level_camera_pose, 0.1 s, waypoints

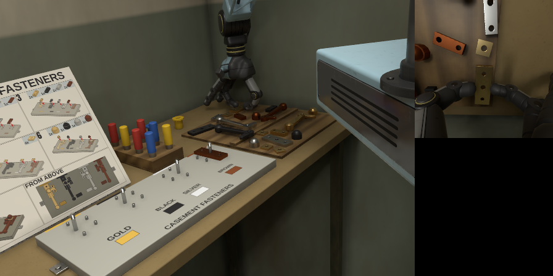R 69 387 1273, 0 100 1, -73 0 68, 24, tips 0 -26 158, 30 124 157, 0 21 160, -30 120 161. Base. Camera 401, -4 35 93, 99 11 0
R517597568500600501427500568024t500500500i500500500m500500500r500500500 B500500500

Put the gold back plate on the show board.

R517596568500600500427500569008t500503499i500489508m500496498r500498502
